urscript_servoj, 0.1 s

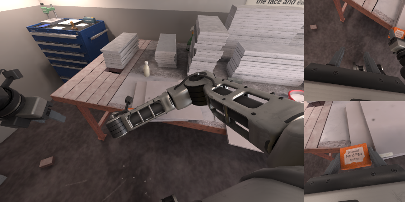R joints 71 8 -110 91 23 -91 119, 495 -30 851, 73 -26 -64, -33 -94 0, 73. L joints 51 57 -44 125 66 -96 39, 425 228 1002, 33 -9 -94, -26 -97 0, 55. Torso joints 444. Base. Head -17 46. Camera 116 -24 1318, 66 -20 -72, -29 -96 0
servoj([1.2367, 0.1320, -1.9220, 1.5858, 0.3998, -1.5867, 2.0716]) # right
rq_move(85) # right
servoj([0.8820, 0.9890, -0.7610, 2.1745, 1.1441, -1.6695, 0.6857]) # left
rq_move(127) # left
set_torso([0.444])
set_base([0.000, 0.000, 0.0000])
set_head([-0.2989, 0.8068])

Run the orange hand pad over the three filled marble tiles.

servoj([1.2435, 0.1383, -1.9305, 1.5833, 0.4105, -1.5701, 2.0746]) # right
rq_move(91) # right
servoj([0.8838, 0.9891, -0.7602, 2.1745, 1.1462, -1.6714, 0.6858]) # left
set_torso([0.443])
set_base([0.000, 0.000, 0.0001])
set_head([-0.2962, 0.8056])
